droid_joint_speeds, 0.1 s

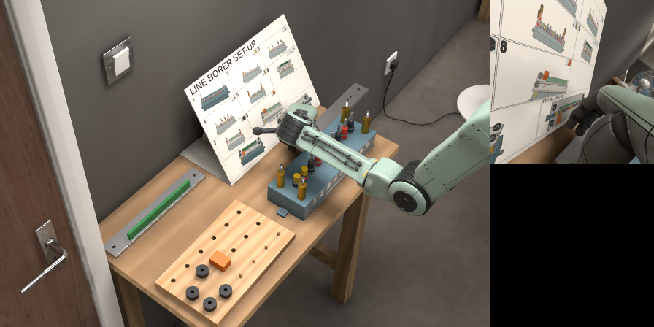R joints 11 17 75 -47 -72 72, 630 -254 35, 6 -23 -97, 24 -94 24, 57, tips 19 18 149, 31 94 150, 8 94 150, -13 48 79. Torso joints 721. Base. Camera 71 1035 1426, 33 -59 -73, -87 -49 0

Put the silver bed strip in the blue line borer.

[0.06, -0.01, 0.45, 0.11, -0.26, -0.37, 0.50, 0.000, 0.000, 0.000, 0.000, 0.000, 0.000, 0.000, 0.000, 0.000, 0.000, 0.000, 0.000, 0.000, 0.000, 0.000, 0.00]
